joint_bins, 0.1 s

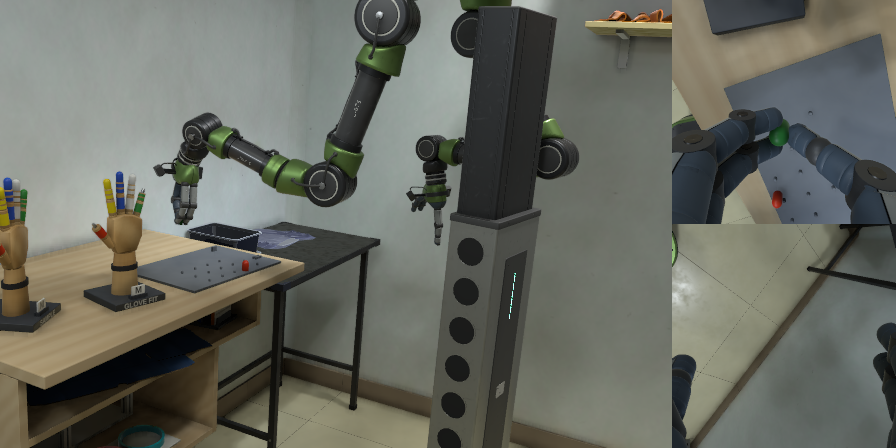R joints -1 -45 139 0 -107 36, 208 -269 134, 33 -37 -87, 76 -43 48, 126, tips 0 -75 146, 12 74 147, -12 74 147. L joints 18 10 101 17 -76 143, 565 362 170, 0 13 -99, 95 -31 -4, 2, tips 0 10 145, 12 -10 146, -12 -8 147. Torso joints 827. Base. Camera -730 1457 552, 58 -79 -22, -79 -60 7

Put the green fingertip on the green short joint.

128 128 128 128 128 128 255 128 128 128 128 128 128 128 128 128 130 132 134 120 121 132 0 128 128 128 128 128 128 128 128 128 128 128 128 128
